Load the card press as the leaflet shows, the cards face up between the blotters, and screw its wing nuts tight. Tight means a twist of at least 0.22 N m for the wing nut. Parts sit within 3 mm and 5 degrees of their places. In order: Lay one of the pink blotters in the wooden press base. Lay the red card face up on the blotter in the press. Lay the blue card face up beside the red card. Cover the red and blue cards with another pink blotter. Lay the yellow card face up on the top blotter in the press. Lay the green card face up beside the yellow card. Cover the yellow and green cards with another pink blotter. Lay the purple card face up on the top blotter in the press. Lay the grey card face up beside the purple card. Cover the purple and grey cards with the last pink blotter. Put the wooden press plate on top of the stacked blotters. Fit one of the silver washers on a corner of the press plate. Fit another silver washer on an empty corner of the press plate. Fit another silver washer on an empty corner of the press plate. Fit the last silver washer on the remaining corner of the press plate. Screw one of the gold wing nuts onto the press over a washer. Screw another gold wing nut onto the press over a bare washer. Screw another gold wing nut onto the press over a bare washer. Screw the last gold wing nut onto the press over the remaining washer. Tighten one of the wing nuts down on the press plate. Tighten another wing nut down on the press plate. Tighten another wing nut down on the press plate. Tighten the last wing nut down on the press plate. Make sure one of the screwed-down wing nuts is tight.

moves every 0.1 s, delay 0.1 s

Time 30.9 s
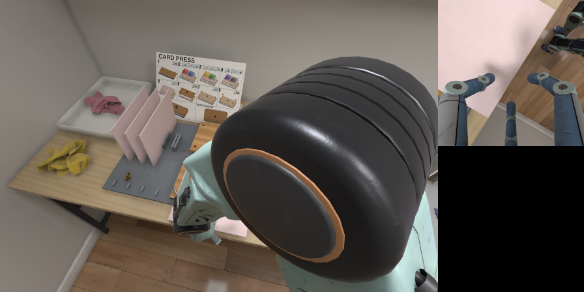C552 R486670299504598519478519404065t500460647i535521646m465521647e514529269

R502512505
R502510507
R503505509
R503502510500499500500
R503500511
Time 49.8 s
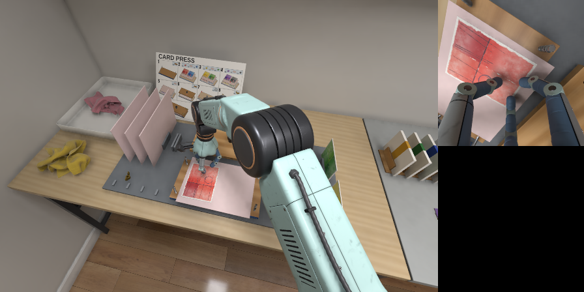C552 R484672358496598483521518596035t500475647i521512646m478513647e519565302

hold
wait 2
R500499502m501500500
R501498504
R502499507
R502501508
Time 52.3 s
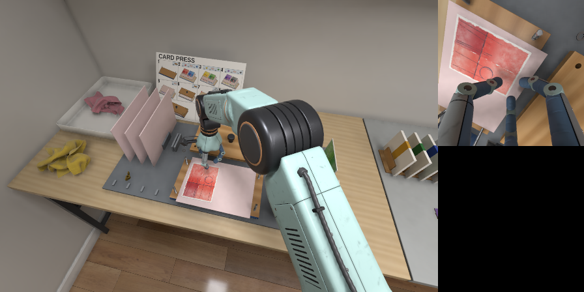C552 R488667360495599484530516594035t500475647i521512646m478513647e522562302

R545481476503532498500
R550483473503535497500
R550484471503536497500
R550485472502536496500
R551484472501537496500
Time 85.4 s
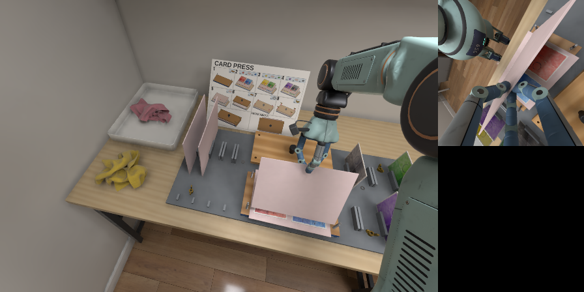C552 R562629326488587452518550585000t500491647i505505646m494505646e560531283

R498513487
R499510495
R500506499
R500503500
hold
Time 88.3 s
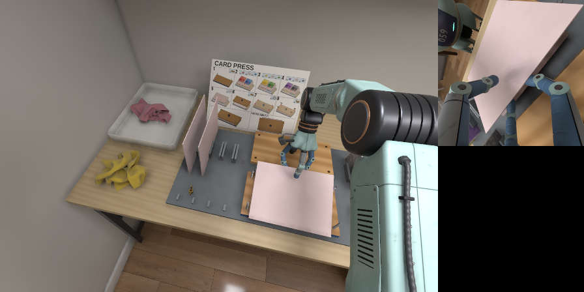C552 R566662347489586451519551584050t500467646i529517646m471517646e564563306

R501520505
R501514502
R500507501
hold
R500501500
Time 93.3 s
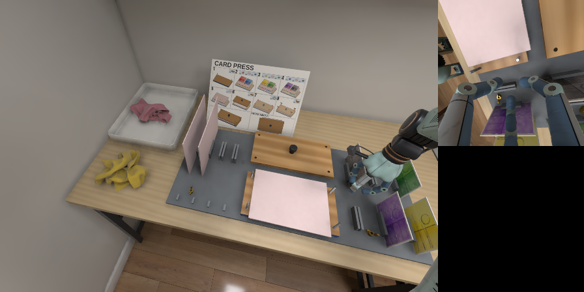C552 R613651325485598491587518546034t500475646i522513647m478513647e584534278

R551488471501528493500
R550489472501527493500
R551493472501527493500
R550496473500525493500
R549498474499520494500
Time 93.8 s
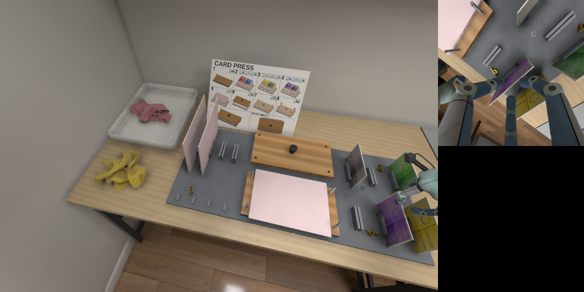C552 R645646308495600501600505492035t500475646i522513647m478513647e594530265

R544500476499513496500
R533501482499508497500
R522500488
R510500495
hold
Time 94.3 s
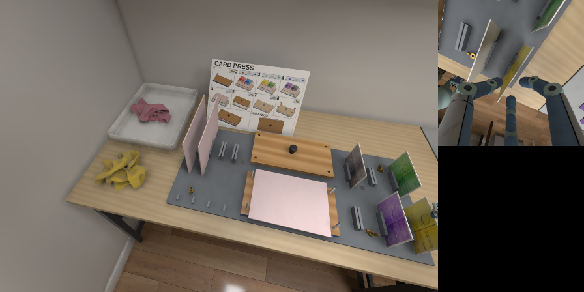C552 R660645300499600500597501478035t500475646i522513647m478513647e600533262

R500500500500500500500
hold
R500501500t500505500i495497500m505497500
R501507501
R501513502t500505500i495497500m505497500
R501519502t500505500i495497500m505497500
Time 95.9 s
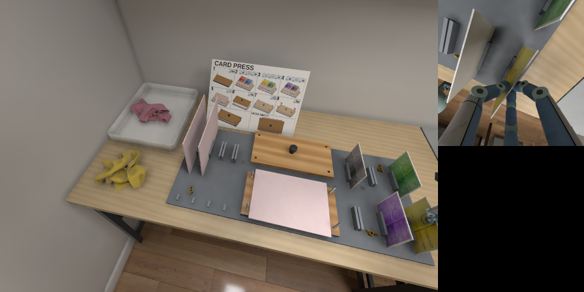C552 R661656301500600500597500478003t500489647i507505647m493505647e605538265

Rt500511495i490493494m510494493
hold
Ri490493494m509493494
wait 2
R500497500
R500494500
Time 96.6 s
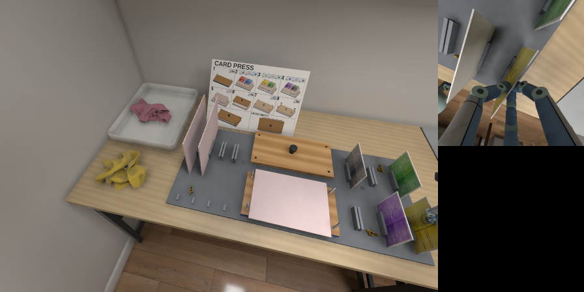C552 R661656301500600500597500478000t500491647i506504646m494504646e605538265

R500487500
R498478500
R492468502501500501500
R484460504501500502500
R476455506502500504500
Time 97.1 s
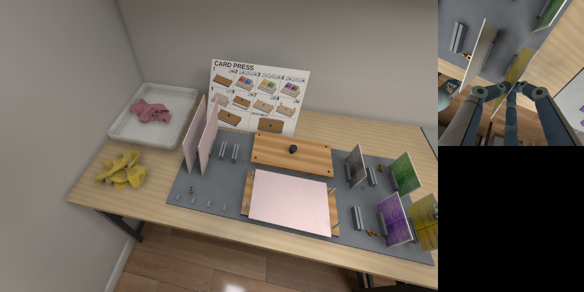C552 R659645302500600501597501478000t500491647i506504646m494504646e598531262

R469454508502500505500
R462462510502500505500i491492494m508492494
R456473511502500506500
R450489512502500508500i490494493m510494493
R445502514503500508500
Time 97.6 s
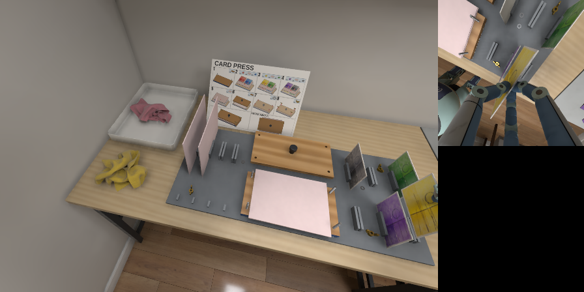C552 R641626306492600504597508478000t500491647i506504646m494504646e586522257

R444511514503500508500
R444514514502500509500
R442515515502500509500
R442515515502500509500
R442515515502499509500
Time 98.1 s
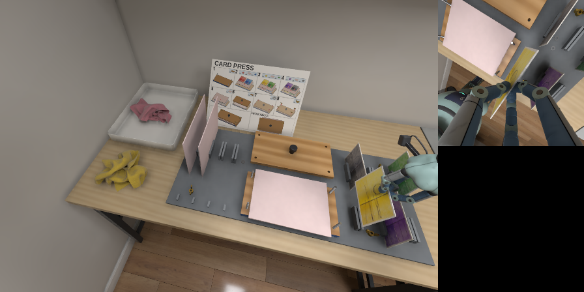C552 R607631314477597509595525479000t500491647i506504646m494504646e575518258

R443515515502500509500
R442515515502500509500
R442515515501500509500
R442515515501500509500
R443515514501500508500
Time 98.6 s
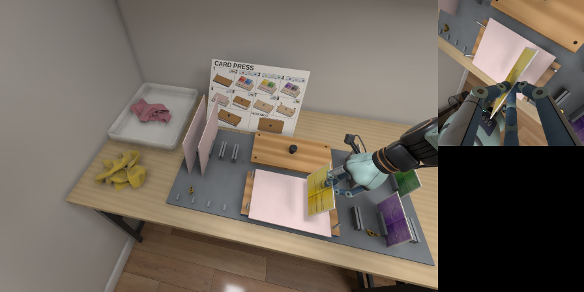C552 R578638321464593510590538480000t500491647i506504646m494504646e570519262

R446514513500500506500
R450513513500500505500
R461510510
R475507506
R488503503
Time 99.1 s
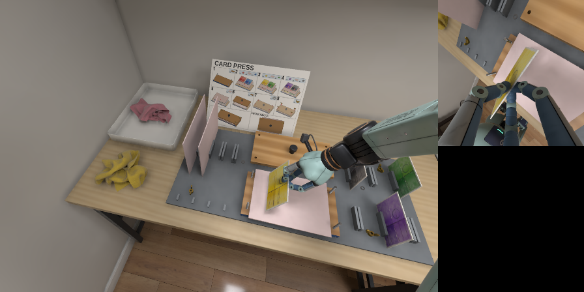C552 R549645328455589510586546480000t500491647i506504646m494504646e564522270

hold
R500500500501500501500
hold
hold
R495504501
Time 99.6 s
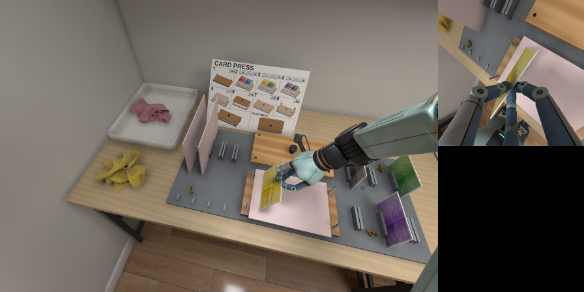C552 R548646329454588511586547480000t500491647i506504646m494504646e563522270

R490508502
R490511502
R492511502500499499500
R496509501
R499506500500500500500
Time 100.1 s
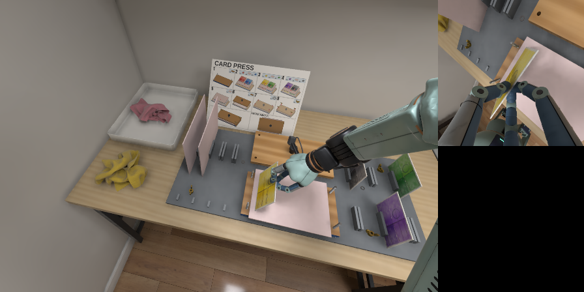C552 R543650329455588511586547481000t500491647i506504646m494504646e562524274

hold
R500501500
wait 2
Ri490494494
Rt500503497i496497496m504497496
Rt500492500i508503500m492503500
Rt500485500i515508501m485508501
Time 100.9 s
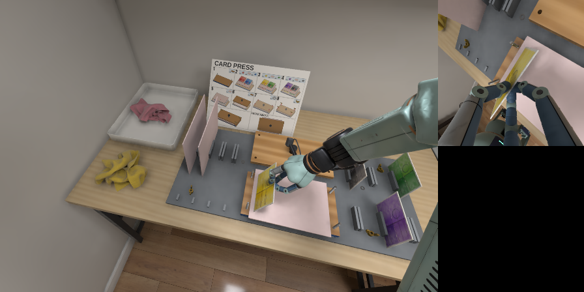C552 R543652329454588511586547481001t500490646i506505645m494505645e562525275

Rt500484501i515508502m485508502
Rt500490500
Rt500497500m495503500
Ri502501500
R501500499
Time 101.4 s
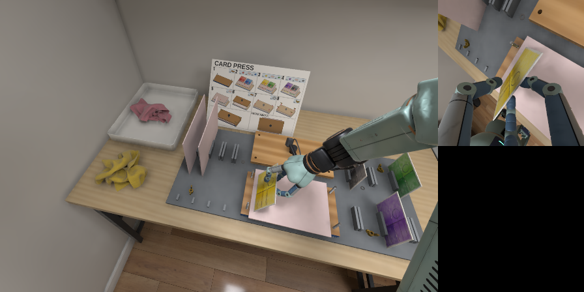C552 R543652329454588511586547481034t500474647i521512647m479512647e562525275

R506502498
R512504497499500500500
R516509496
R518513496
R518517496
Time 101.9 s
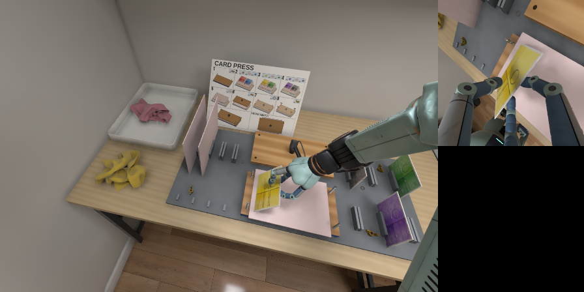C552 R549654328454588510586547481035t500475647i522513647m478513646e566527277

R516519496
R513520497
R511520498
R509518498
R506516498
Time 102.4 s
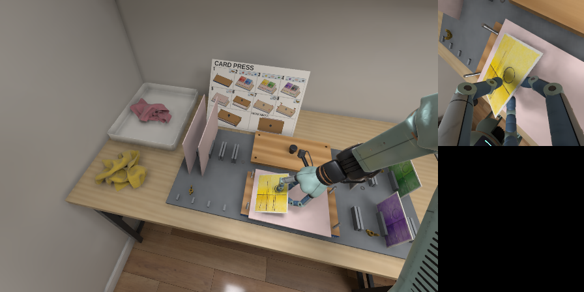C552 R556665326454588510586547481035t500475647i522513647m478513646e572533283

R504512498
R502509499
R501505500
R500502500
hold
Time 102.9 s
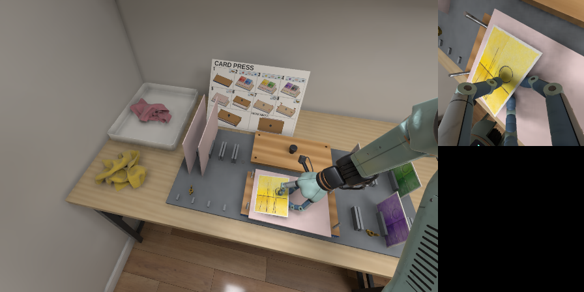C552 R558670326454588510586547481035t500475647i522513647m478513646e573536285

hold
R505499498
R510498497
R511491497500500501500
R509485498
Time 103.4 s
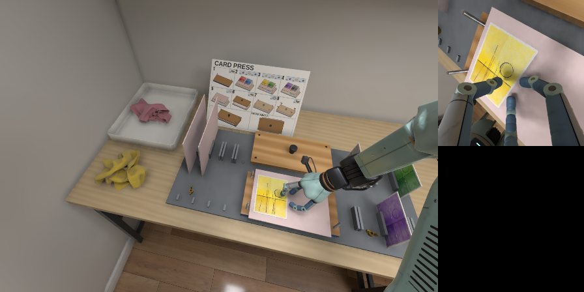C552 R561668325454588510586547481035t500475647i522513647m478513646e575535283

R505484499
R503486500
R501492500
hold
R500500500
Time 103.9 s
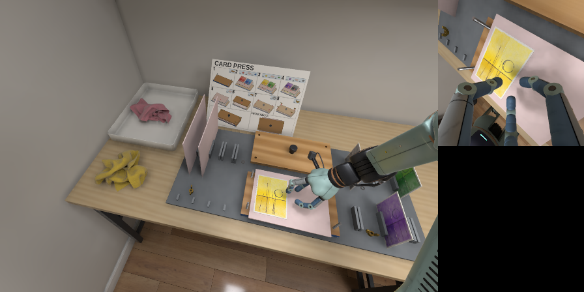C552 R563662325454588510586547481035t500475647i522513647m478513646e574531280

hold
R502500500
R508498501500501499500
R517495503501501497500
R532490507501500495500
R545486509500500493500
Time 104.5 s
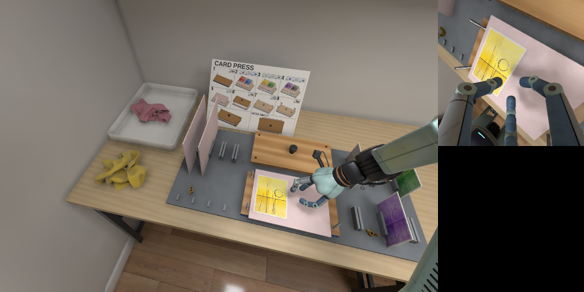C552 R571660326458590511588544480035t500475647i522513647m478513646e576531278

R551485510500501492500
R554484511500501491500
R557483512499500491500
R557483511499500491500
R557484511499501491500
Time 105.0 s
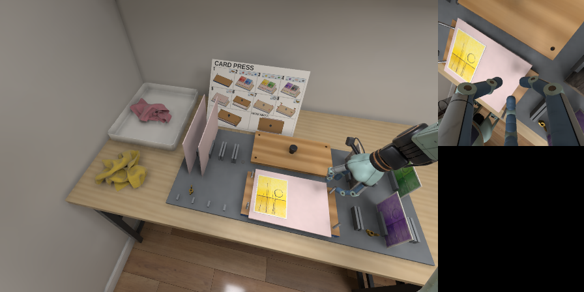C552 R601651332472595511593530479035t500475647i522513647m478513646e583531275

R557485511498501491500
R557488512497500491500
R557492512497500491500
R558496512497501491500
R559499512497501491500
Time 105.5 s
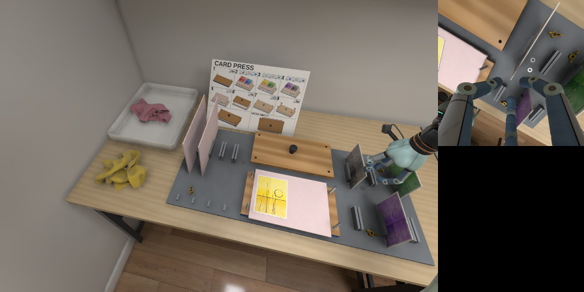C552 R633645339487599506596514477035t500475647i522513647m478513646e593539278

R558500512497501492500
R557500513497500492500
R557501512497500493500
R551501511498500495500
R539501508
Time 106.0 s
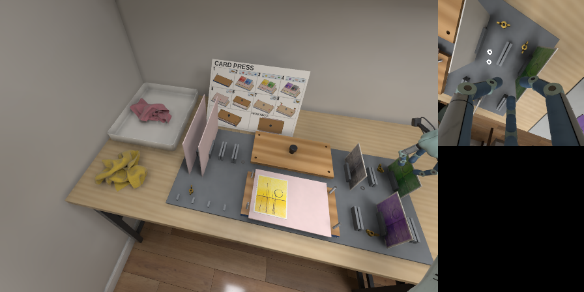C552 R661645344498600501597502476035t500475647i522513647m478513646e604554283

R525501505500500499500
R511500503
R504500502
R500500501
hold
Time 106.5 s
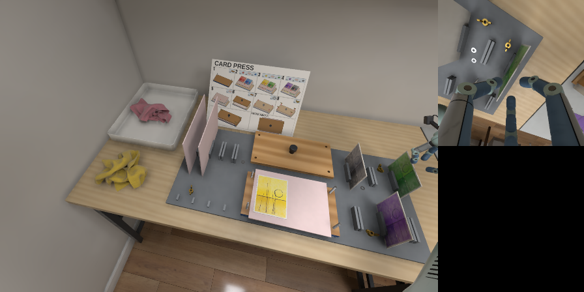C552 R671645346500600501597500476035t500475647i522513647m478513646e611568285

R500501500t500505500i495497500m504498500
R500507501
R501513501499499500500t500505500i495497500m504498500
R501519502t500505500i495497500m504497500
R501523502500499499500t500505500i495497500m504497500
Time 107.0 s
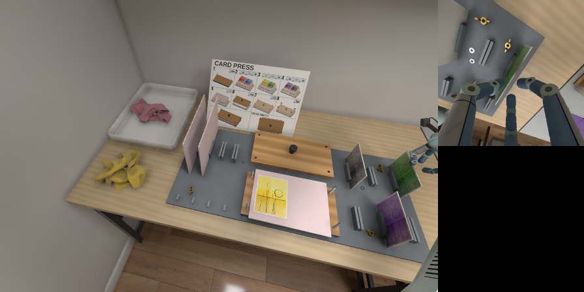C552 R671650347500600500597500477023t500481647i517510647m482511647e612571286

R501519501500499499500t500505500i495497500m504497500
R500513500t500505500i495497500m504498500
R500506500t500505500i495497500m504498500
Rt500505500i495497500m504498500
Rt500505500i495497499m504497500
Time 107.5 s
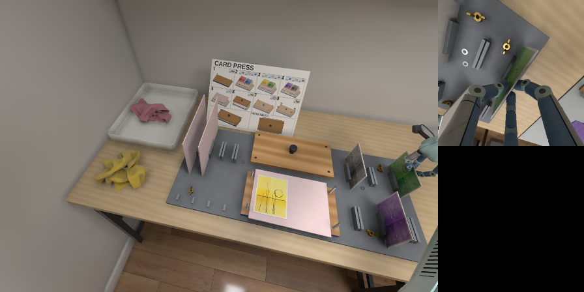C552 R671657347501600500597499478008t500489647i510506647m488507647e612574287

Rt500505500i494497499m504497500
Rt500500499i499499499m505497500
Rt500499499m505497499
Rm506497499
Rt500506498i496497498m503498498
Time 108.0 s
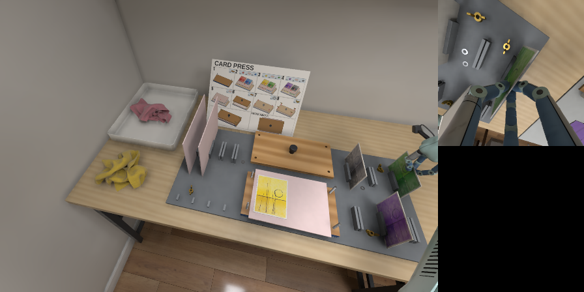C552 R671656347501600500597499478003t500488647i507505647m493505647e612573287

Rt500510496i491494495m505496496
Rt500512494i487492492m509494493
Rt500510495i489492493
Rm509493494
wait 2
R500497500
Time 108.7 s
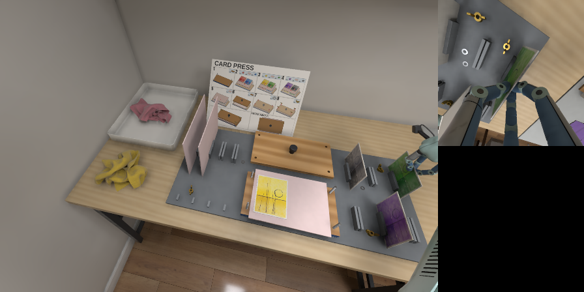C552 R671657347501600500597499478000t500491646i506504646m494504646e612573287

R500493500
R499485500
R497477499500500501500
R489467497501500502500
R481458495502500503500
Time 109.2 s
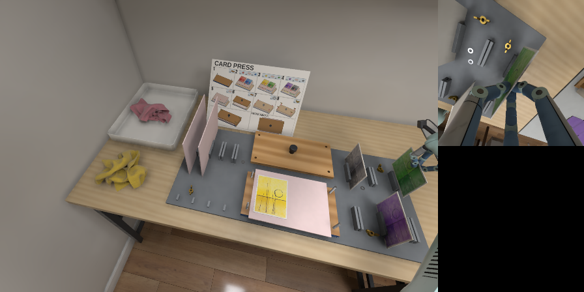C552 R669646346499600500597501478000t500491646i506504646m494504646e610567285

R471453492502500505500i491491494m508493495
R464454489502500506500
R457461488502500507500
R451471486503500509500
R445487485503500510500
